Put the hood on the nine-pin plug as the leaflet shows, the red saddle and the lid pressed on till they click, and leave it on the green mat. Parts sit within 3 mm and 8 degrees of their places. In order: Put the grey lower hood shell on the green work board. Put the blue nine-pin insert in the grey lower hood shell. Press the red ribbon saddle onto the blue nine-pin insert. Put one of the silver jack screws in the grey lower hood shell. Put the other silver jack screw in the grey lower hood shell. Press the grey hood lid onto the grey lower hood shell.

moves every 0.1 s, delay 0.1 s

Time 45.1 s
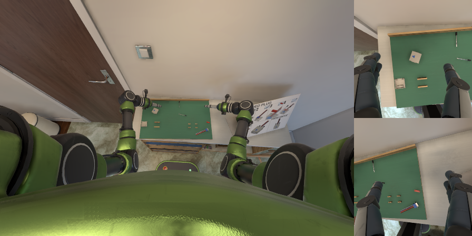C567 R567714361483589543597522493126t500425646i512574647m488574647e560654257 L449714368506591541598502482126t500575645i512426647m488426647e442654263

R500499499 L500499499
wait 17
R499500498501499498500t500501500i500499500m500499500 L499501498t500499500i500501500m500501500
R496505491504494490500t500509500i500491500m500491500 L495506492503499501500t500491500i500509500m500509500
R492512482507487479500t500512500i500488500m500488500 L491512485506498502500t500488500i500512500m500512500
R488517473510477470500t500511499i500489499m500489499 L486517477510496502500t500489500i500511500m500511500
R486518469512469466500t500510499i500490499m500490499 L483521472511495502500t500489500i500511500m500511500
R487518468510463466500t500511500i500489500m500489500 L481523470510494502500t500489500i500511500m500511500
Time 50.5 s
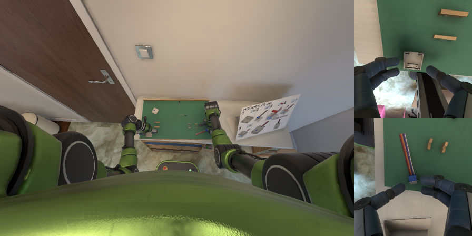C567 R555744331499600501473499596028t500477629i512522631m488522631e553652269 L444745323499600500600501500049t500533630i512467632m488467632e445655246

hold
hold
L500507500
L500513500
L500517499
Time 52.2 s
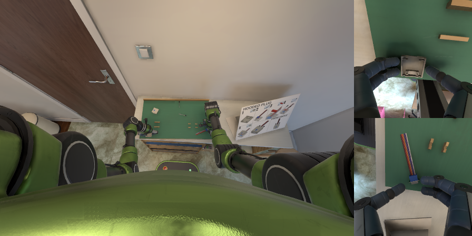C567 R555744332499600501473499596028t500477629i512522631m488522631e553652270 L444753324499600500600501499048t500533629i512467632m488467632e444655250

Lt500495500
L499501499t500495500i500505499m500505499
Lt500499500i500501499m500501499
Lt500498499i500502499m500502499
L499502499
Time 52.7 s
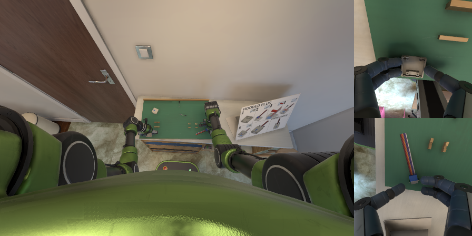C567 R555744332499600501473499596028t500477629i512522631m488522631e553652270 L444753324499600500600501499040t500529629i512472631m488472631e444655250

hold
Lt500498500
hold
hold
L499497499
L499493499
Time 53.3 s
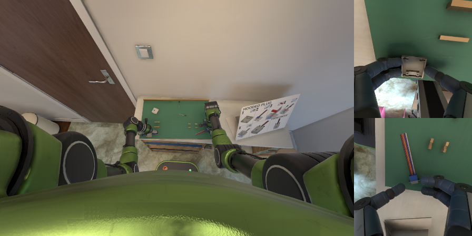C567 R555744332499600501473499596028t500477629i512522631m488522631e553652270 L444753324499600500600501500041t500529629i512472631m488472631e444655250

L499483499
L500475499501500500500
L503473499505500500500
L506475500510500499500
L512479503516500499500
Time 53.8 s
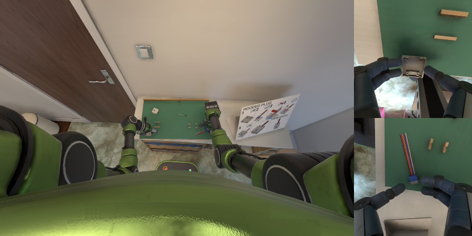C567 R555744332499600501473499596028t500477629i512522631m488522631e553652270 L444745324499600503600501500041t500529629i512472630m488472630e445655246

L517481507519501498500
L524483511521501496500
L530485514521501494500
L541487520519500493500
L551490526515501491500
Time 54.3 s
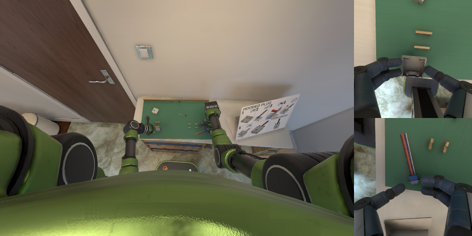C567 R555744332499600501473499596028t500477629i512522631m488522631e553652270 L454737329504595530600497498041t500529629i512472630m488472630e447653234

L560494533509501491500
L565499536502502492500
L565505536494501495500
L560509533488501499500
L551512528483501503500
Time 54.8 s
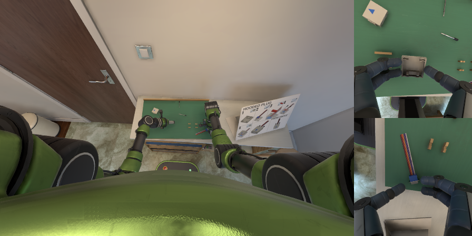C567 R555744332499600501473499596028t500477629i512522631m488522631e553652270 L480737344513593536599487497041t500529629i512472630m488472630e443655242

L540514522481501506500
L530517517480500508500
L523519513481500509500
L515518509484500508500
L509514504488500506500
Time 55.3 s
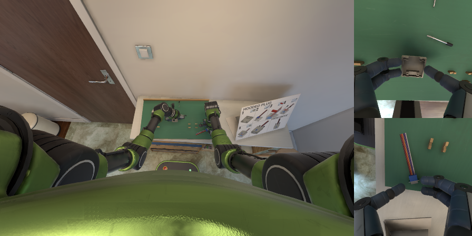C567 R555744332499600501473499596028t500477629i512522631m488522631e553652269 L495744352503600509600497499041t500529629i512472630m488472630e450653270

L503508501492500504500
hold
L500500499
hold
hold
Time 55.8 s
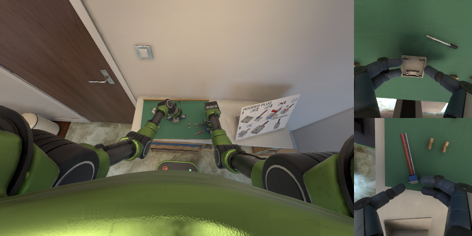C567 R555744332499600501473499596028t500477629i512522631m488522631e553652269 L496747352498600499600502499041t500529629i512472630m488472630e454649281

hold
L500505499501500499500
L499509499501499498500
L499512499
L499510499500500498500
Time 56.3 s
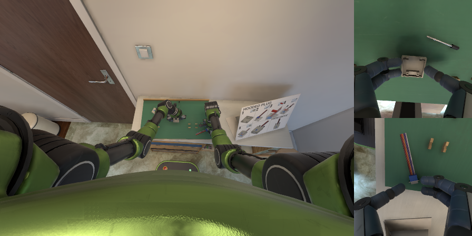C567 R555744332499600501473499596028t500477629i512522631m488522631e553652269 L496749352500600500600500500041t500529629i512472630m488472630e454649282

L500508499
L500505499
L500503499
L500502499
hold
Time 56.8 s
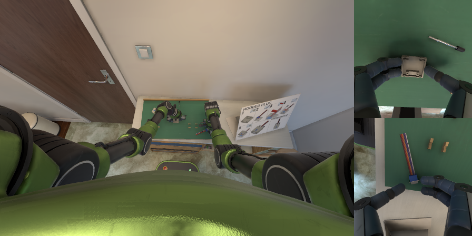C567 R555744332499600501473499596028t500477629i512522631m488522631e553652269 L496753352501600500600499499041t500529629i512472630m488472630e455648284

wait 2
Li500501500m500501500
Lt500499500i500501500m500501500
Lt500502500i500498500m500498500
Lt500503500i500497500m500497500
Lt500504501i500497501m500497501
Lt500503501
Li500498500m500498500
Lt500502501i500498500m500498500
L499498499i500498500m500498500
L499495499i500499500m500499500
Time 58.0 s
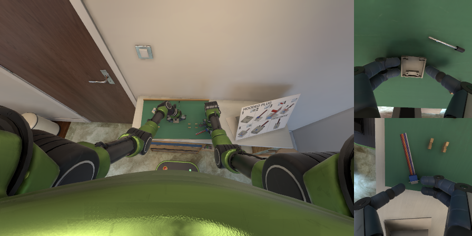C567 R555744332499600501473499596028t500477629i512522631m488522631e553652269 L496753352501600500600499499047t500532630i512468631m488468631e455648285

L500488499
L500479499
L500476498507499496500t500502502i500498503m500498503
L499477497520497490500
R500503499 L498478496531493483500t500501502
